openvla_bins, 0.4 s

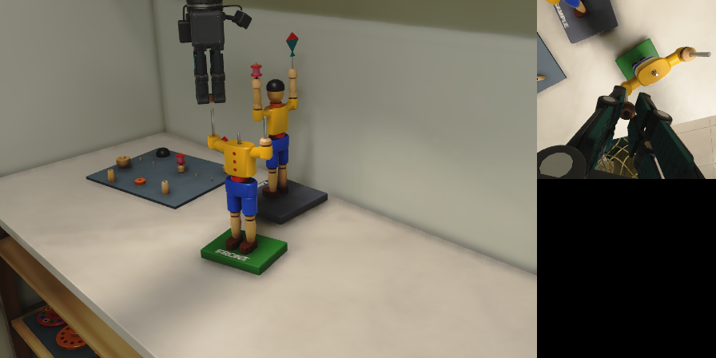R -107 -161 1062, 2 92 39, 18 38 -91, 16. Base. Camera 598, -3 -92 -39

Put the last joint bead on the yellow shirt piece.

128 137 132 128 128 128 23 128 128 128
